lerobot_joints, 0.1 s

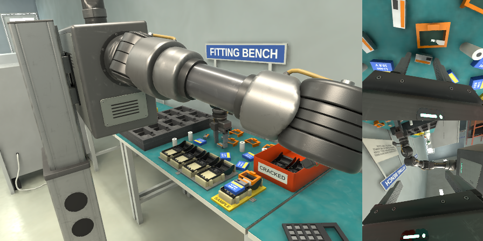R joints 57 75 -84 100 -4 65 59, 440 -305 285, 0 100 0, -100 0 0, 110. L joints 81 7 -116 71 -61 0 -23, 554 106 22, 0 0 -100, 1 -100 0, 57. Torso joints 691. Base. Camera -121 -793 553, 44 83 -34, 87 -49 -8
{"right_j1.pos": 56.7, "right_j2.pos": 74.6, "right_j3.pos": -84.1, "right_j4.pos": 99.8, "right_j5.pos": -4.0, "right_j6.pos": 64.8, "right_j7.pos": 58.7, "right_grip.pos": 100, "left_j1.pos": 80.9, "left_j2.pos": 7.1, "left_j3.pos": -116.3, "left_j4.pos": 70.9, "left_j5.pos": -61.2, "left_j6.pos": 0.0, "left_j7.pos": -23.3, "left_grip.pos": 52, "t1.pos": 690.9, "forward.pos": 0.0, "left.pos": 0.0, "turn_left.pos": 0.0}

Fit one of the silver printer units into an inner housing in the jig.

{"right_j1.pos": 56.7, "right_j2.pos": 74.6, "right_j3.pos": -84.1, "right_j4.pos": 99.8, "right_j5.pos": -4.0, "right_j6.pos": 64.8, "right_j7.pos": 58.7, "right_grip.pos": 100, "left_j1.pos": 80.6, "left_j2.pos": 7.0, "left_j3.pos": -116.3, "left_j4.pos": 70.8, "left_j5.pos": -61.0, "left_j6.pos": -0.2, "left_j7.pos": -23.3, "left_grip.pos": 30, "t1.pos": 690.8, "forward.pos": 0.0, "left.pos": 0.0, "turn_left.pos": 0.0}
